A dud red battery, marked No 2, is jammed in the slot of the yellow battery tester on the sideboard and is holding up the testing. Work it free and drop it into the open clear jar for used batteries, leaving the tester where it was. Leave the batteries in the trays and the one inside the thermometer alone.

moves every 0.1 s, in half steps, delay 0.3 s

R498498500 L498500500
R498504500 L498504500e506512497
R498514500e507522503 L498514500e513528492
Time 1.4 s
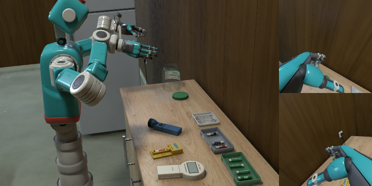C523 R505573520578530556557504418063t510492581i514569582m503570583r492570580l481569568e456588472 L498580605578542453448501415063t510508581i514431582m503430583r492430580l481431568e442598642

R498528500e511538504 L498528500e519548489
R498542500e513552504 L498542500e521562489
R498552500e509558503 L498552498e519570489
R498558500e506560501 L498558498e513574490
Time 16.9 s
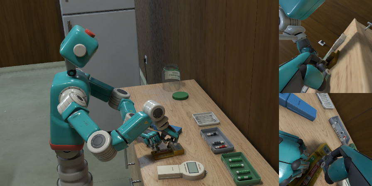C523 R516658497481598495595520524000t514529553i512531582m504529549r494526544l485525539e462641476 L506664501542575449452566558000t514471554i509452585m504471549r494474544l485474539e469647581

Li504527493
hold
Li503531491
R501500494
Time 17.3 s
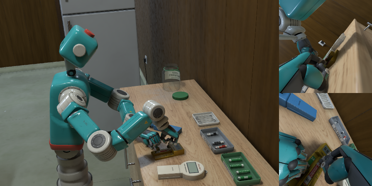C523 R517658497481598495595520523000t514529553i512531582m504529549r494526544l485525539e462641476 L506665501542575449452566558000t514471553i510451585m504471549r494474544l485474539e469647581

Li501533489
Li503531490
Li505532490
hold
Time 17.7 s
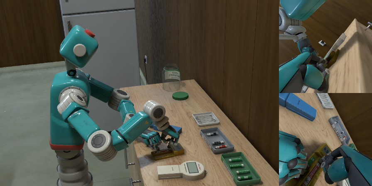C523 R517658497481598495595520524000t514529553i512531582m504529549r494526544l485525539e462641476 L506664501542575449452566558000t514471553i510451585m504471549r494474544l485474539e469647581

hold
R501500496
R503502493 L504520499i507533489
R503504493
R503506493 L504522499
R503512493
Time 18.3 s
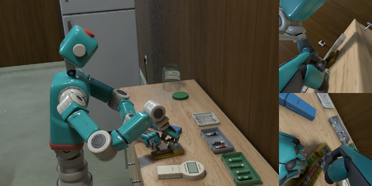C523 R517658496481598495595520524000t514529553i512531582m504529549r494526544l485525539e462641477 L506664501542575449453566558000t514471553i509451585m504471549r494474544l485474539e469647581

R501518496 Li507534488
R495516497498500502500i499503501
R489514496 Li507535487
R489512494 Lt499501501i507535488
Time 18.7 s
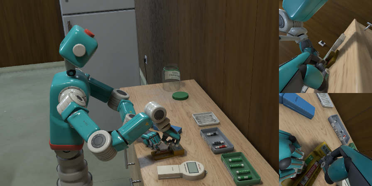C523 R518659496481598495595519524000t514529553i512527581m504529549r494526544l485525539e462641477 L506665501542575449453566558000t514470553i509451585m504471549r494474544l485474539e469647580

R489510494i498507503 Li507535487
R487512494i498508503
R487514494i498508502 Li507536486
R487514494499500506500 Lt500501501
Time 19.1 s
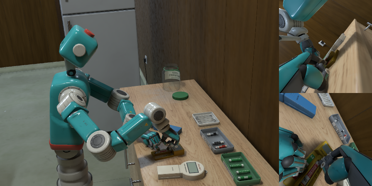C523 R517659495481598495595520523000t514529553i512528581m504529549r494526544l485525539e461641476 L506665501542575449453566558000t514470553i509451585m504471549r494474544l485474539e469647580

R489512494498500510500i499506502
R491512495498500510500i499504501
R491512495498500510500i499502501
R491510493498500512500i499500500
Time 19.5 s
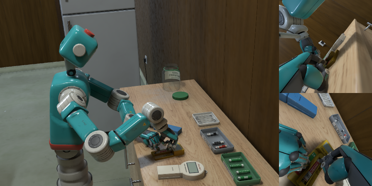C523 R515659495479598494595522523000t514529553i511534583m504529549r494526544l485525539e460640475 L506665501542575449453566558000t514470553i509451585m504471549r494474544l485474539e469647580

R491510493498500512500i499500500
R493512495497500509500
R493512495 Lt500502501
Ri500496499
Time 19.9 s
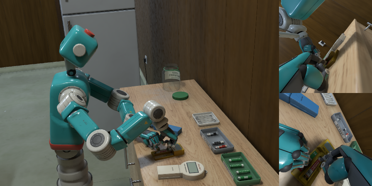C523 R514658495473596493593528523000t514529553i510539584m504529549r494526544l485525539e462640476 L506665501542575449453566558000t514470553i509451585m504471549r494474544l485474539e469647580

Ri500495499
Ri501493498
Ri501492498
Ri501491498
Ri501490497
Ri502489497
R493512495499500504500
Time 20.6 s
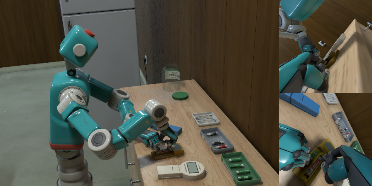C523 R514658495471596493593529523000t514529553i510539584m504529549r494526544l485525539e462640476 L506665501542575449453566558000t514471553i509451585m504471549r494474544l485474539e469647580

Ri502488496
R493512495i502487496
Ri502486496 Lt501501502
Ri502485495
R493510495i502485495
R493508493499500504500i503484494 L504522499
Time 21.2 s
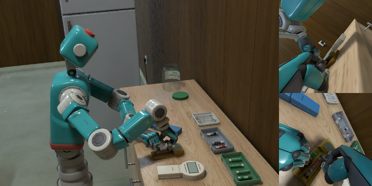C523 R514658495471595493593530523000t514529553i510538584m504529549r494526544l485525539e462640476 L506664501542575449453566558000t514471553i509451585m504471549r494474544l485474539e469647580

R491506493i503484493 Lt500501501
R491504495499500504500i503483493 Li507536486
R493502497499500504500i503483492
R496502499499500504500i503484493
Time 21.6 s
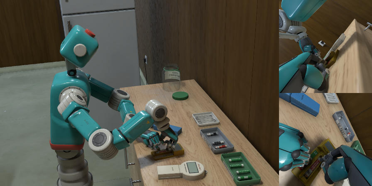C523 R514658494470595492592531523000t514529553i511535583m504529549r494526544l485525539e462640476 L506664501542575449453566558000t514471554i509452585m504471549r494474544l485474539e469647580

R496500499499500504500i503483492
R496498499
R494498499i504481491 Li507535486
R494496499i504480490
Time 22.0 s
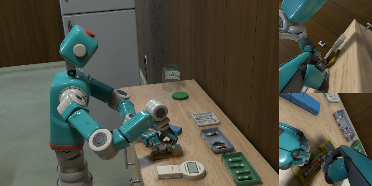C523 R514658494468594492592533523000t514529553i511536583m504529549r494526544l485525539e463640477 L506664501542575449453566558000t514471553i509452585m504471549r494474544l485474539e469647581

R493496497
R495496497i505479490 Lt499501500
R495496497i505478489
R498498498
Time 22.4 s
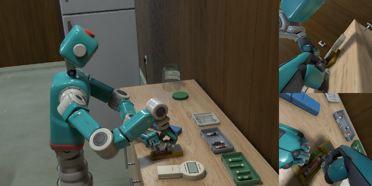C523 R514657494468594491592533523000t514529553i511536583m504529549r494526544l485525539e463639477 L506664501542575449453566558000t514471554i509452585m504471549r494474544l485474539e469647581

R502502500
R504502501i505480489
R504502501
R504504499i504484490
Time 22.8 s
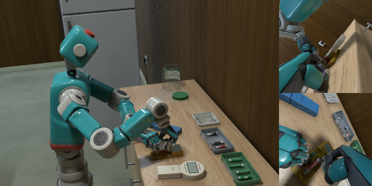C523 R514656494468594492592533523000t514529553i511531582m504529549r494526544l485525539e464639478 L506664501542575449453567558000t514471553i509452585m504471549r494474544l485474539e469647581

R504502499502500500500i504486490
R504492501502500490500i503489492
R504484499505500481500
R502488498504498485500i502494496
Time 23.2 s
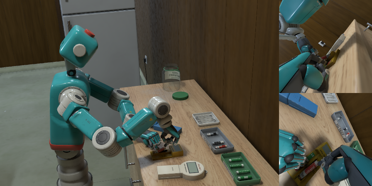C523 R516656495468594492592533523000t514528553i513522578m504529549r494526544l485525539e466639479 L505664501542575449453567558000t514471553i509452585m504471549r494474544l485474539e469647581

Ri500501501 Lt500500501
Ri499506504
Ri499507504 Lt501500501
hold
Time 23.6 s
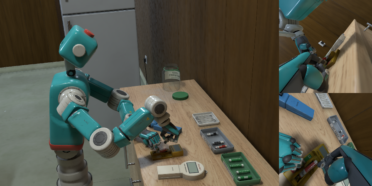C523 R516654495477597494594524524000t514528553i513521577m504529549r494526544l485525539e464639477 L505664501542575449453566558000t513471553i509452585m504471549r494474544l485474539e469647581

Ri499503501
R502502502i499503501
Ri499503501
R502502500i499504501
Lt500501500
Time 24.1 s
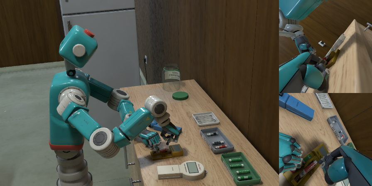C523 R517654495477597494594524524000t514529553i512529581m504529549r494526544l485525539e464639478 L505664501542575449453566558000t514471553i509452585m504471549r494474544l485474539e469647581

Ri500501500
hold
Ri500499500 L508518501
Ri500502501 L510512499
L511504494
Ri500501500 L511500494
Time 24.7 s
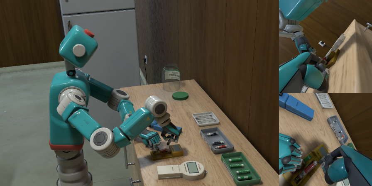C523 R517654495477597494594524524000t514529553i512530581m504529549r494526544l485525539e464639478 L506664501542575449453566558000t514471553i509452585m504471549r494474544l485474539e469647580

Ri500501500 L511498494t500499500
L508494497
R496496503500498498500i499500500 L505484505i506522487
R497490505499490496500i500499500 L500470516i506520486
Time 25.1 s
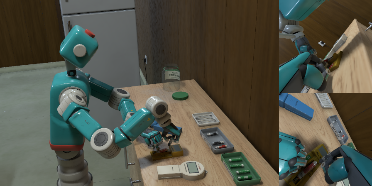C523 R517654495476597494594524524000t514529553i512531582m504529549r494526544l485525539e464639478 L508662499542576450452565558000t514471553i511466583m504471549r494474544l485474539e470644578

R494484503501482494500 L496456529500498500500i505513489e520464525
R492478503501474492500i500500501 L494444539500496502500i500499502e520458539
R492480503501468492500 L492442554501490504500i498492506e517462548
R492482501500466490500 L488442569499478508500i498490506e512468555
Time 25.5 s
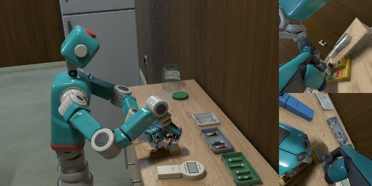C523 R518653495479598493593522530000t514529553i511531582m504529549r494526544l485525539e464638477 L509657501542576451451565558000t514472553i514482574m504471549r494474544l485474539e472640582

R492488501500466490500 L484442581500470510500i499494503e509470557
R492494501500466490500 L481444590502468512500e505466558
R492498501502466490500 L480448594502468512500
R492498501502464490500 L482454598500468512500i500499500
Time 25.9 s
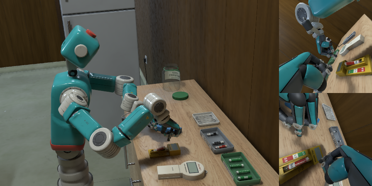C523 R517649495488599489584516552000t514529553i512531582m504529549r494526544l485525539e463637476 L507644515544579457440562551000t514471553i512471581m504471549r494474544l485474539e475632593

R492500501500464490500 L487464601500468512500
R494500501500466490500 L490472607502468512500e482478569
R492502501500466490500 L492482608502470512500i499497501e476484568
R492502501500464490500 L494492608500470510500e469494573
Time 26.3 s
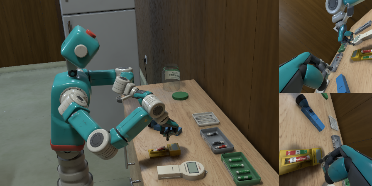C523 R516649495499599488568509572000t514529553i512531582m504529549r494526544l485525539e461638475 L504635536546583468424555535000t514471553i512470582m504471549r494474544l485474539e474626607

R492502501501464492500 L496500608500472510500i500499500e461500575
R492502501501466492500 L498502609501472510500e454500572
R490502501500466490500 L498504609501472510500i500499500e449502564
R490502501500464490500 L498504607500472510500i500499500e443504563
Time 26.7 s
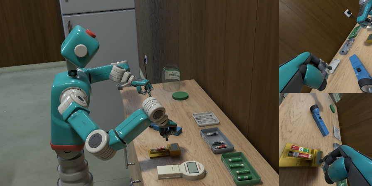C523 R515649495509599490548505588000t514529553i512531582m504529549r494526544l485525539e460638474 L503633559545587478414549517000t514471553i511468582m504471549r494474544l485474539e468624622

R492502499500464490500 L498504607500472510500e438502558
R492502501500466490500 L498504609502472512500e437500550
R492502501500466490500 L498504609502472512500i499497501e438500542
R492502499500464490500 L498504609500472510500e435496536
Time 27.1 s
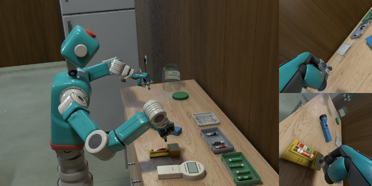C523 R514650495518598494523501597000t514529553i512531582m504529549r494526544l485525539e460639475 L504634583542590487409542499000t514471553i512470582m504471549r494474544l485474539e455624636

R492502499501466492500 L499504603499474508500i500499500e445498524
R492502499501470492500 L498504591501476508500e454500519
R494502501501476494500 L499502573501480508500
R494500501501484496500 L500500551501486506500i499500500
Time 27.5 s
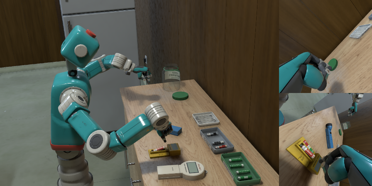C523 R514650495526597501498500600000t514529553i512531582m504529549r494526544l485525539e461639475 L504635606536593495408535481000t514471553i511468582m504471549r494474544l485474539e441623645

R496500501500492498500 L498500529i499500500
L498500512
R496500501 L498500502500498500500i500499500
hold
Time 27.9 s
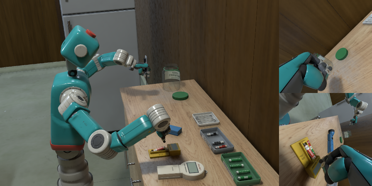C523 R513651495529596505485500599000t514529553i512531582m504529549r494526544l485525539e462639476 L504635618532595499409531471000t514471553i511469582m504471549r494474544l485474539e436623646

hold
Li500500501
hold
R494498501 Li500499500
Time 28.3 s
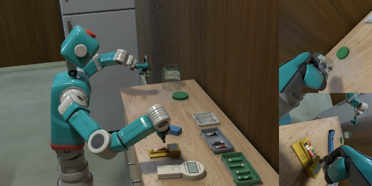C523 R513651495529596504485500599000t514529553i512531582m504529549r494526544l485525539e462639476 L504635618532595499410531470000t514471553i512470582m504471549r494474544l485474539e436623646

R492498501 L498500498
Li500500501
R496498501 Li500501500
Li499500500
Li500499500
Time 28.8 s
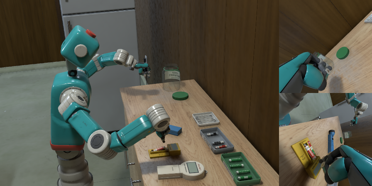C523 R512651495529596504485500599000t514529553i512531582m504529549r494526544l485525539e462639475 L504635618532595499410531471000t514471553i512469582m504471549r494474544l485474539e436623646

Rt500500502i499503501
Rt499498513i498513503
Rt498486526i498526502
Rt497471526i499533499l501500500
Rt497468516i500527497
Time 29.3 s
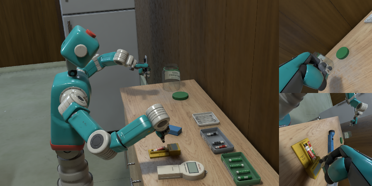C523 R512650495529596504485500599000t514529554i511532582m504529549r494526544l485525539e462639476 L504635618532595499409531471000t514471553i512469582m504471549r494474544l485474539e436623646

Rt498475505
Rt499487499
Rt500494499
Rt500499500i501500500
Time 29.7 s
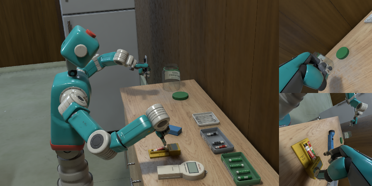C523 R512650495529596504485500599035t511501582i510564583m504529549r494526544l486525539e462639476 L504635618532595499410531471000t514471553i512469582m504471549r494474544l485474539e436623646

R497506505t500513501i500488501
R496516511502504498500
R494522513502508498500t500511500
R494524511500508500500t500508499i500493499
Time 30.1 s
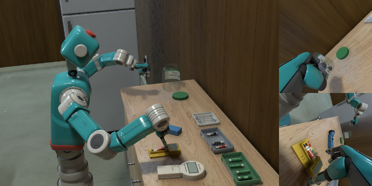C523 R512651495529596504485500599041t510495582i510565583m504529549r494526544l486525539e462639476 L504635618532595499410531471000t514471553i512469582m504471549r494474544l485474539e436623646

R495522509t500499500i500501500
R497520507500502500500t500505500i500494500m500500499r500500499
R496518503t500503500i500496500m500501500
R496518501t500503500i500498500m501500500
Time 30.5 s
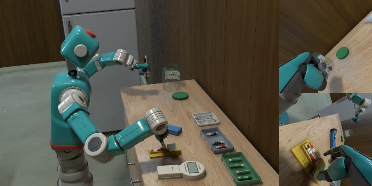C523 R512656498529596503490500599023t510508582i510554583m504529549r494526544l486525539e459642475 L504635618532595499410531470000t514471553i512469582m504471549r494474544l485474539e436623646

R496512501i500497499m500500501
Rt500507499i501490498m500500499
R498500500t500500499i500498500m499500500r500500501
Rt500507499i500494499m500500499r500501500
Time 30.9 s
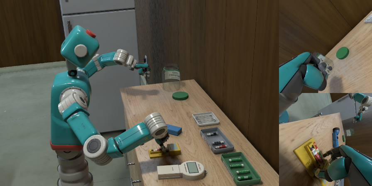C523 R512660498529596503490499600020t510510582i510551583m504529549r494526543l486525539e458643475 L504635618532595499410531471000t514471553i512469582m504471549r494474544l485474539e436623646

Rt500504500i500498500m500500501
Rt500504500i500496500
Rt500503501i500497501
Rt500503500r500499501
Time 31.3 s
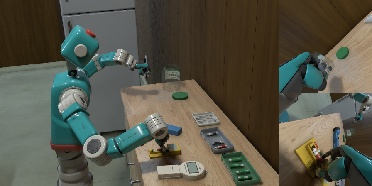C523 R512660498529596503490499600011t510516582i510544582m504529548r494527543l486525539e458644475 L504635618532595499410531471000t514471553i512469582m504471549r494474544l485474539e436623646

Rt500504500i500495500
Rt500505499i500494498
Rt501511496i502488495m500500498r500500498l500501499
Rt502518493i503483492l501500498
